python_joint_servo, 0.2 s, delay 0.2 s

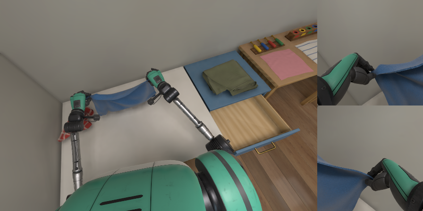R joints 27 25 -22 102 11 -33 20, 647 -137 1042, 69 18 -71, 68 19 71, 0, tips 17 36 125, 22 49 125, 5 48 126, -12 47 121, -28 88 110. L joints 22 21 -8 102 20 -35 4, 650 217 1045, 70 -12 -71, -69 13 -71, 1, tips 19 -37 125, 22 -54 127, 1 -52 126, -13 -47 122, -28 -49 109. Torso joints 312. Base. Camera 50 -70 1714, 51 -9 -86, -31 -95 -9
right.servo_j([0.478, 0.429, -0.382, 1.773, 0.198, -0.582, 0.350])
right.gripper.move(0.000)
right.move_thumb(0.017, 0.036, 0.125)
right.move_index(0.022, 0.049, 0.125)
right.move_middle(0.005, 0.048, 0.126)
right.move_ring(-0.012, 0.047, 0.121)
right.move_little(-0.028, 0.088, 0.110)
left.servo_j([0.391, 0.373, -0.136, 1.781, 0.356, -0.609, 0.078])
left.gripper.move(0.001)
left.move_thumb(0.019, -0.037, 0.125)
left.move_index(0.022, -0.054, 0.127)
left.move_middle(0.001, -0.052, 0.126)
left.move_ring(-0.013, -0.047, 0.122)
left.move_little(-0.028, -0.049, 0.109)
torso.move(0.312)
base.move(0.000, 0.000, 0.000)

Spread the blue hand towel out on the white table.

right.servo_j([0.298, 0.427, -0.343, 1.865, 0.118, -0.519, 0.373])
right.move_thumb(0.021, 0.078, 0.101)
right.move_index(0.018, 0.025, 0.112)
right.move_middle(0.005, 0.037, 0.119)
right.move_ring(-0.013, 0.047, 0.122)
right.move_little(-0.028, 0.089, 0.110)
left.servo_j([0.217, 0.375, -0.108, 1.870, 0.326, -0.533, 0.083])
left.gripper.move(0.000)
left.move_thumb(0.021, -0.079, 0.101)
left.move_index(0.018, -0.024, 0.112)
left.move_middle(0.005, -0.038, 0.119)
left.move_ring(-0.013, -0.048, 0.122)
left.move_little(-0.027, -0.049, 0.109)
